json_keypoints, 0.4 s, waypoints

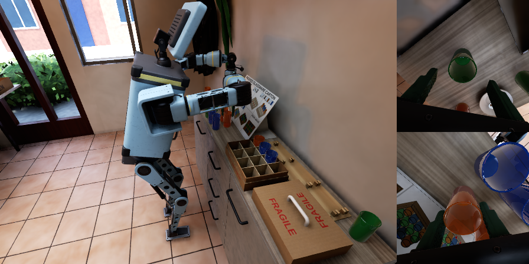R 441 50 91, 0 0 -100, -84 54 0, 55. L 591 407 143, 0 -1 -100, -74 -67 0, 82. Base. Camera 24 -977 689, 17 81 -56, 97 -23 -3
{"right": {"points": [441.0, 49.7, 210.6, 472.9, 29.7, 90.6, 409.9, 70.3, 90.5]}, "left": {"points": [590.7, 407.6, 263.3, 553.0, 372.5, 143.5, 628.6, 441.4, 143.2]}, "base": [0.0, 0.0, 0.000]}

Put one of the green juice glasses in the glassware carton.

{"right": {"points": [441.4, 47.5, 240.8, 470.0, 29.6, 120.8, 413.7, 65.8, 120.7]}, "left": {"points": [591.2, 407.6, 262.6, 553.4, 372.5, 142.8, 629.0, 441.4, 142.4]}, "base": [0.0, -0.1, 0.000]}
